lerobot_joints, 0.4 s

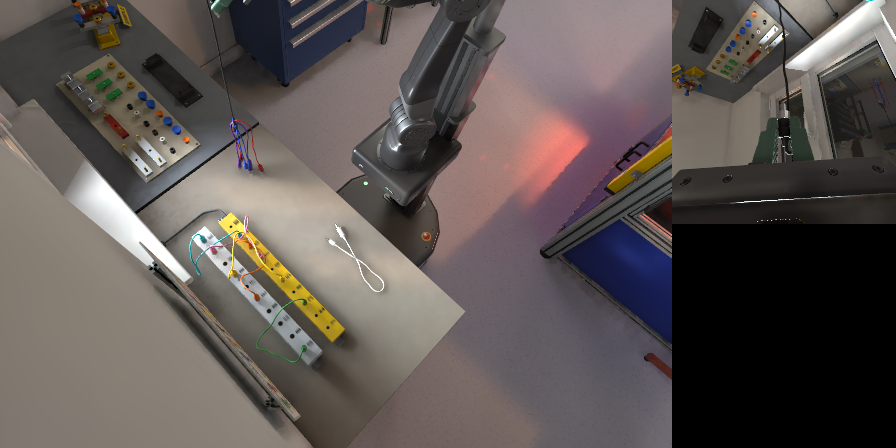R joints 34 5 59 -6 74 7, 416 -339 670, 50 -44 -74, 66 75 0, 13. Torso joints 507. Base. Camera 808 355 1302, -31 -25 -92, -71 71 5
{"j1.pos": 33.5, "j2.pos": 5.4, "j3.pos": 58.9, "j4.pos": -5.5, "j5.pos": 73.9, "j6.pos": 7.4, "grip.pos": 11, "t1.pos": 506.8, "forward.pos": 0.0, "left.pos": 0.0, "turn_left.pos": 0.0}

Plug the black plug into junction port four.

{"j1.pos": 24.5, "j2.pos": 0.3, "j3.pos": 75.1, "j4.pos": -11.9, "j5.pos": 65.4, "j6.pos": 18.3, "grip.pos": 0, "t1.pos": 506.8, "forward.pos": -0.1, "left.pos": 0.1, "turn_left.pos": 0.0}
